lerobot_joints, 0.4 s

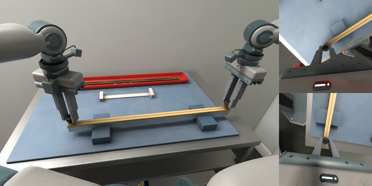R joints 124 40 -114 120 111 -77 156, 499 -183 98, 0 0 -100, 99 11 0, 27. L joints -36 110 45 124 108 -87 -153, 444 407 98, 0 0 -100, -34 -94 0, 27. Torso joints 567. Base. Camera 35 223 479, 81 -9 -58, -8 -100 3
{"right_j1.pos": 123.5, "right_j2.pos": 39.7, "right_j3.pos": -114.0, "right_j4.pos": 120.4, "right_j5.pos": 111.3, "right_j6.pos": -76.7, "right_j7.pos": 156.4, "right_grip.pos": 21, "left_j1.pos": -36.0, "left_j2.pos": 110.5, "left_j3.pos": 45.2, "left_j4.pos": 124.5, "left_j5.pos": 107.5, "left_j6.pos": -86.6, "left_j7.pos": -152.7, "left_grip.pos": 21, "t1.pos": 567.5, "forward.pos": 0.0, "left.pos": 0.0, "turn_left.pos": 0.0}

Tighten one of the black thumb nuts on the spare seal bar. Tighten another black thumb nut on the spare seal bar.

{"right_j1.pos": 123.6, "right_j2.pos": 39.6, "right_j3.pos": -114.1, "right_j4.pos": 120.4, "right_j5.pos": 111.4, "right_j6.pos": -76.7, "right_j7.pos": 157.1, "right_grip.pos": 29, "left_j1.pos": -35.9, "left_j2.pos": 110.3, "left_j3.pos": 45.2, "left_j4.pos": 124.4, "left_j5.pos": 107.6, "left_j6.pos": -86.8, "left_j7.pos": -153.2, "left_grip.pos": 33, "t1.pos": 567.6, "forward.pos": 0.0, "left.pos": 0.1, "turn_left.pos": 0.0}
